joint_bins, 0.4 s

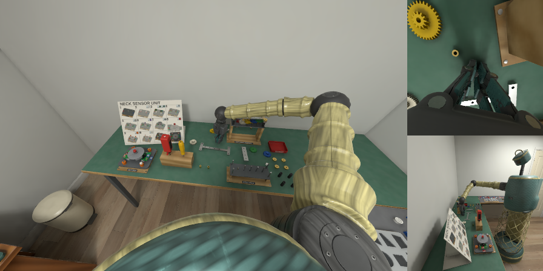R joints 98 62 60 102 -91 -67 -78, 706 -421 18, -1 0 -100, -90 -44 1, 8. Torso joints 672. Base. Head -24 44. Camera 125 -35 725, 66 -30 -69, -41 -91 0

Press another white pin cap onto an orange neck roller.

143 129 138 134 139 106 132 0 128 128 128 128 128 128
